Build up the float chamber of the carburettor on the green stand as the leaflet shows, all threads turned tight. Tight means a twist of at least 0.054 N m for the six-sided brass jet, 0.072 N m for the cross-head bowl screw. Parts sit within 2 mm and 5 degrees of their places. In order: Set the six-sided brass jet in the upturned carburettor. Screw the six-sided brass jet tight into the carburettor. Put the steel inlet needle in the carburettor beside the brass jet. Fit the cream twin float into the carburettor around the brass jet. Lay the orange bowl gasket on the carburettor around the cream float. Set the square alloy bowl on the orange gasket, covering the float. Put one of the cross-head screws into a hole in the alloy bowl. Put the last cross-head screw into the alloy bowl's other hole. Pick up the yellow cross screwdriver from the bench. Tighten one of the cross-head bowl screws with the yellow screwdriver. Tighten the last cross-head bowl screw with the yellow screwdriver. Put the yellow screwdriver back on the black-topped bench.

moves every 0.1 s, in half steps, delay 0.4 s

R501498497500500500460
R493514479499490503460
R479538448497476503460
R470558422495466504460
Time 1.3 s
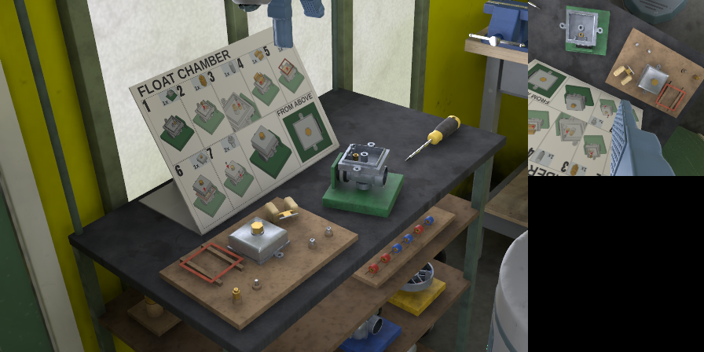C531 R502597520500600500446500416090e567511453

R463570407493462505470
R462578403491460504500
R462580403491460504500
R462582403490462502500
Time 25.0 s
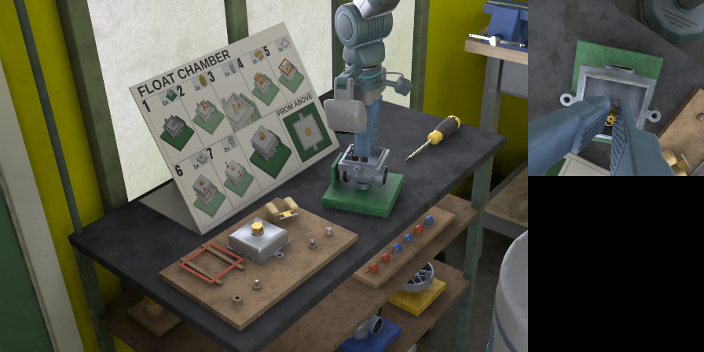C531 R536658533500600500428500431009e568525476

R501500502502620499500
R503500501500618500500
R504500500500618500500
R504500500502618499500
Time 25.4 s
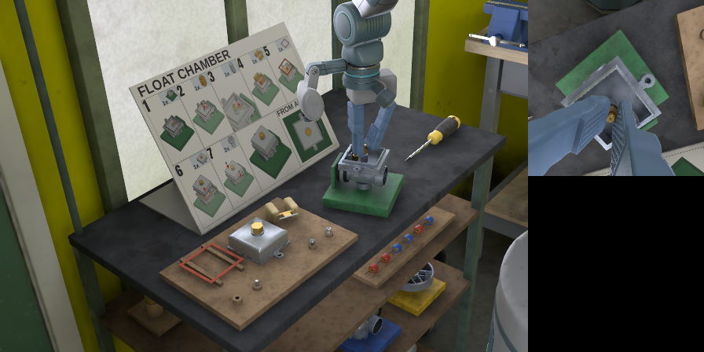C531 R535658534500600500400500500009e568525476

R504500500502618499500
R505500498502618499500
R505500498500614500500
R505500496500594500500
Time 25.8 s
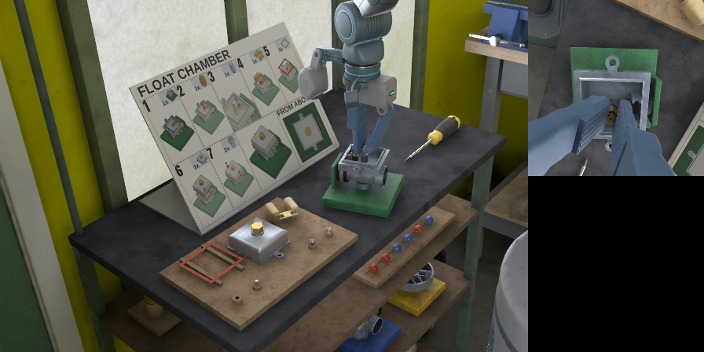C531 R536658535500600499436500577009e569526477

R503500497500568500500
R503498497499538498500
hold
hold
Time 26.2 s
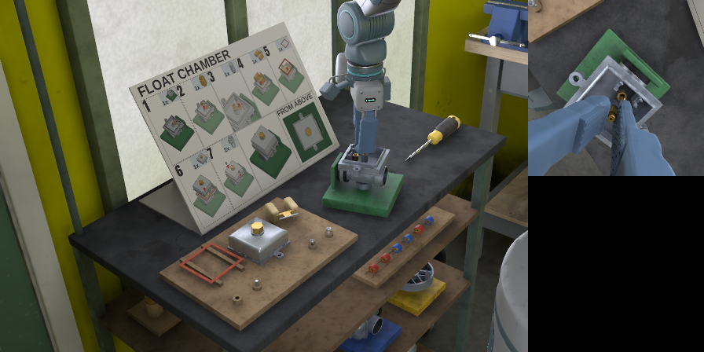C531 R537658535499600500515500599009e569525477

hold
R501500497500498500512
hold
R501500497500500500500
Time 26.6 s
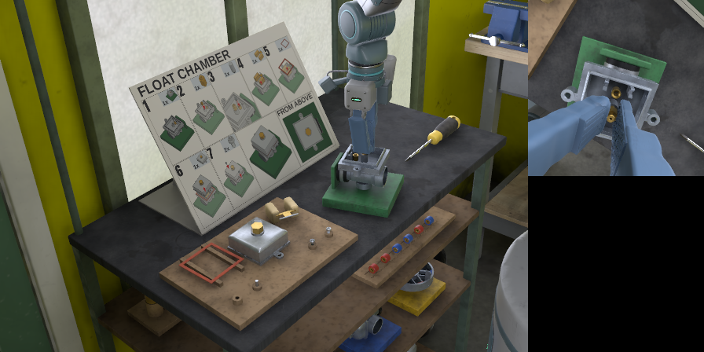C531 R537658535500600500538500593009e569525477

hold
R499494498
R500486500
R500482500500486500500
R501484502500464500500
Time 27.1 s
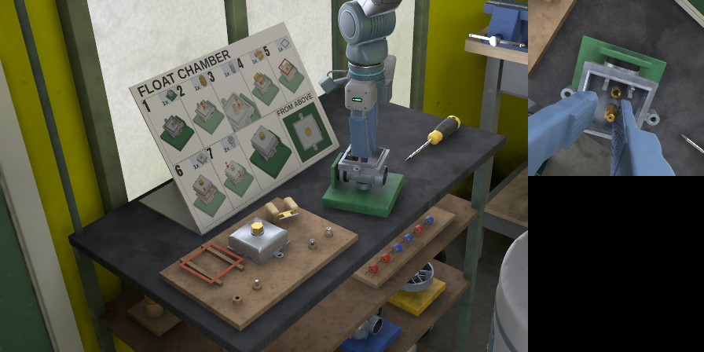C531 R537659535500600500537500593021e569526477

R498488501501434502500
R493494499501406502500
R492496497500388500500
R491498495500382500500
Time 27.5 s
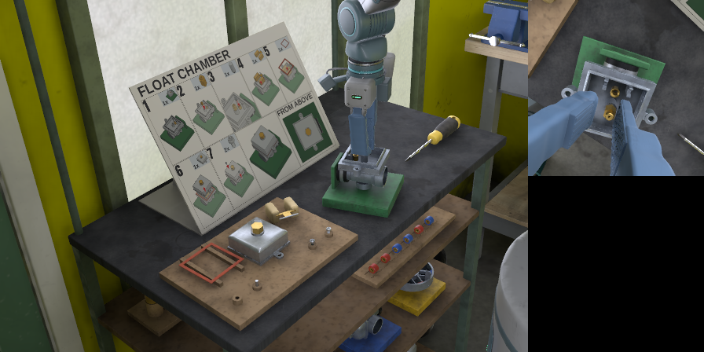C531 R537657535500600500530500595021e570525476

R492496492500382500500
R496496491501382502500
R498496490501382502500
R498498490500382500500
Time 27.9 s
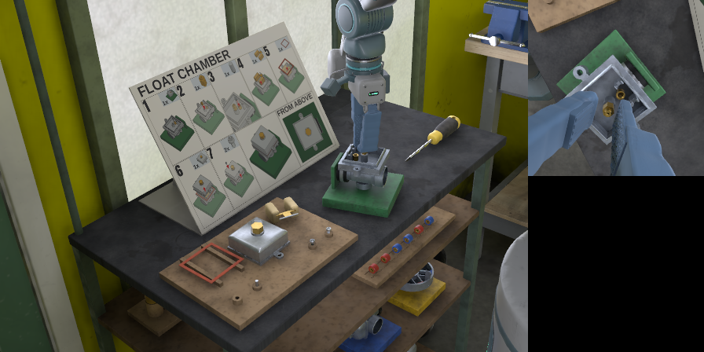C531 R536656536500600500461500592021e569525476

R499498487500382500500
R501498488498382501500
R504496489498382501500
R504498489500382500500
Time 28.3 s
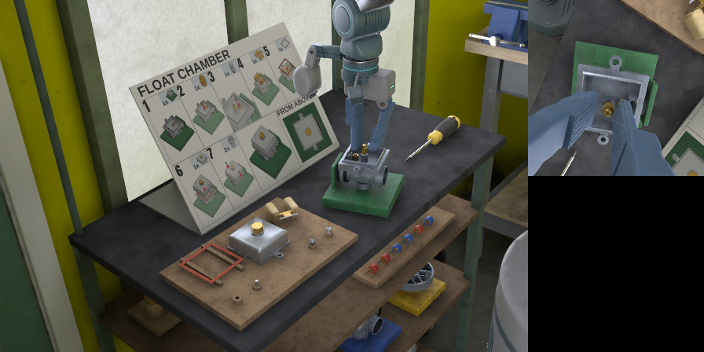C531 R535656534500600501405500530021e569524475

R507498490500382500500
R508498492500382500500
R508496494500382500500
R509496496500382500500
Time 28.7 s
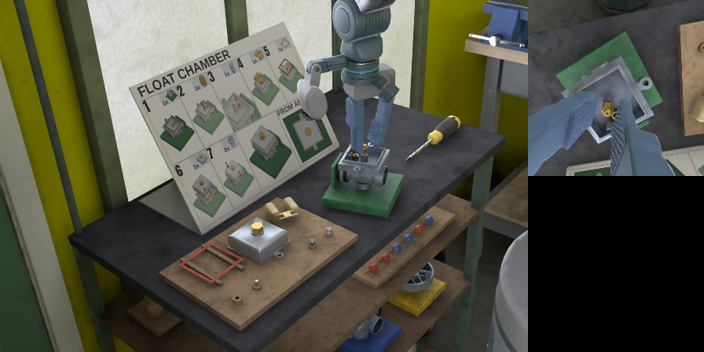C531 R535656532500600500416500446021e569523474

R510496498500382500500
R510498498500382500500
R509498500500382500500
R508498503500382500500
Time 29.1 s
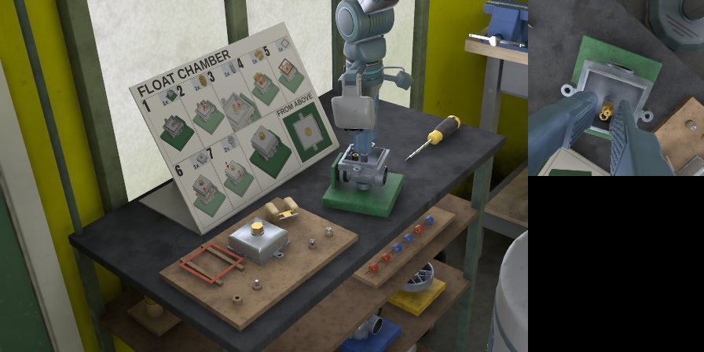C531 R536656531500600500487500401021e570523474

R506498504500382500500
R504496505500382500500
R502496505500394500500
R502498504502418499500
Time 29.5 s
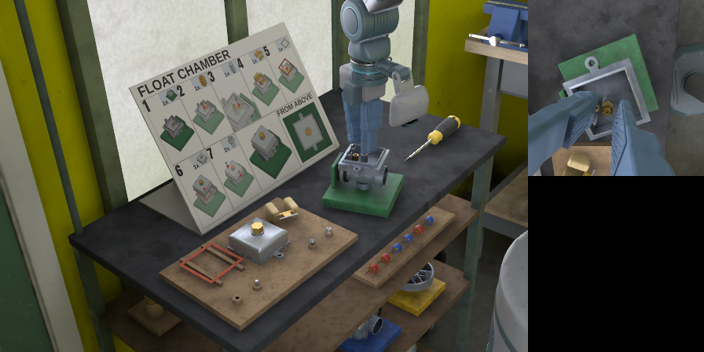C531 R538656532500600500575500434021e571523474

R501498502502448499500
R501498497500478500500
hold
hold
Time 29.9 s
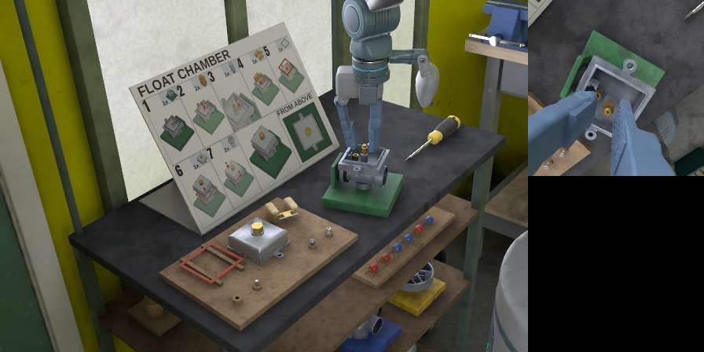C531 R539656534500600500600500504021e571523475

hold
R499502498
R497506497
R495508498
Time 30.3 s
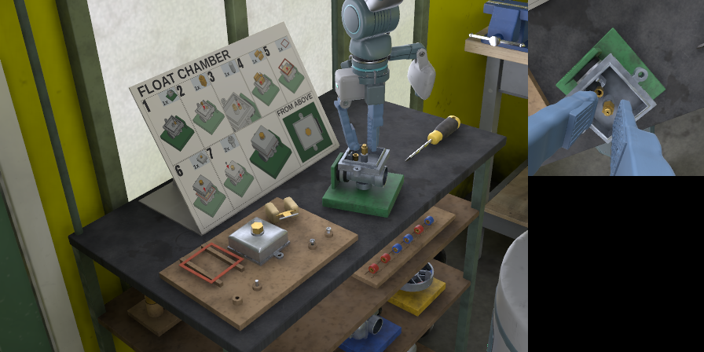C531 R539656534500600500599500514021e571523475

R497508497
hold
R498500496501498502488
hold
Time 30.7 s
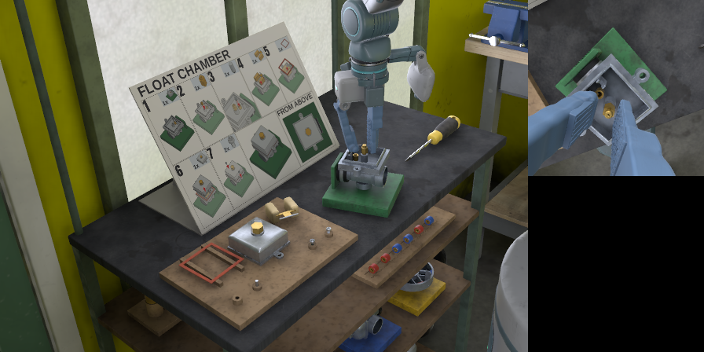C531 R538658534500600500599500514021e570524476

R499498498500500500500
hold
R501498497500504500497
R500498496500524500500
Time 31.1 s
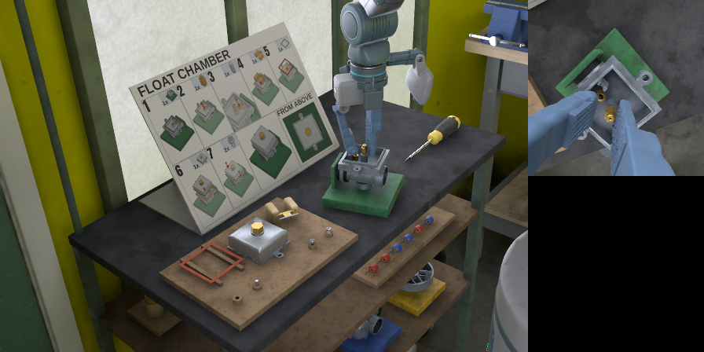C531 R538658534500600500599500514019e570525476

R500498496500550500500
R499498494500582500500
R499498492502606499500
R497498493502616499500
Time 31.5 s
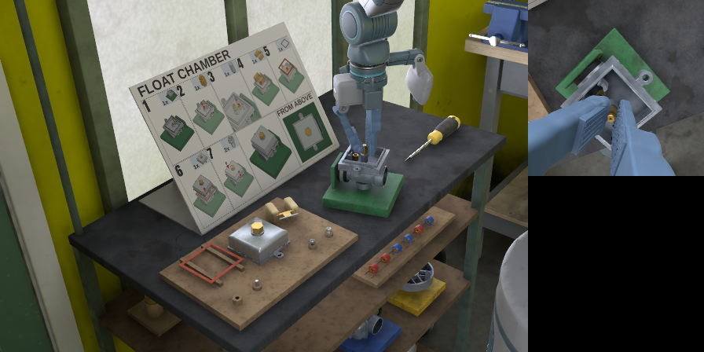C531 R538658534500600500600500507008e570525476

R497498493501618502500
R495498493501618502500
R496498495500618500500
R494498496500618500500
